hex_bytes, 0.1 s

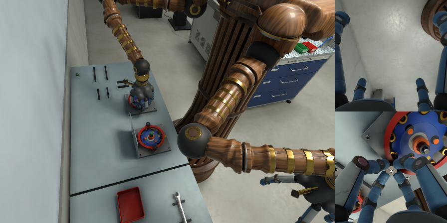R -74 848 745, 0 100 0, 92 0 38, 19, tips 0 -19 178, 19 0 179, 1 20 179, -20 1 179. L 510 653 178, 0 100 0, -85 0 52, 195, tips 0 110 179, 110 0 179, 0 -110 179, -110 0 179. Base. Camera 1763, 7 77 64, 100 -9 0

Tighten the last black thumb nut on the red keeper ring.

8008008007F7806A57FA6800800800800800800800800800800800800800800800800800800000800800800800800800800800800800800800800800800
